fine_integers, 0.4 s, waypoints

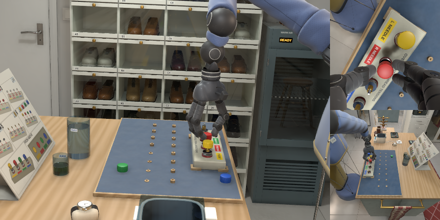R 521 -112 98, -1 0 -100, 85 52 -1, 30, tips 0 -29 177, 15 23 178, -15 26 178. Camera 563 1376 610, 6 -96 -29, -100 -8 4
52122,-11249,9782,-15318,-27385,66,3034,0,-2859,17682,1517,2285,17770,-1517,2565,17812

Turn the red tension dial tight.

52236,-11366,9875,-4679,-31020,71,3702,0,-2978,17686,1517,2891,17767,-1517,2810,17801
